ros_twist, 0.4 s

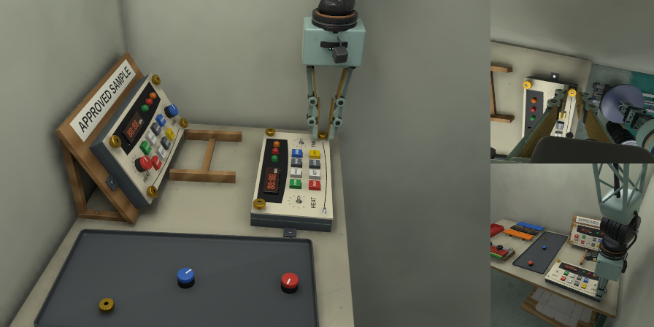R 641 -300 63, 0 0 -100, -100 -4 0, 22. Base. Camera 707 673 604, 10 -83 -56, -99 -12 0

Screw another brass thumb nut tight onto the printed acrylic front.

twist: {linear: {x: 0.000, y: 0.000, z: 0.000}, angular: {x: 0.00, y: 0.00, z: -0.01}}
gripper: {position: 0.033}
cmd_vel: {linear: {x: 0.000, y: 0.000}, angular: {z: 0.000}}
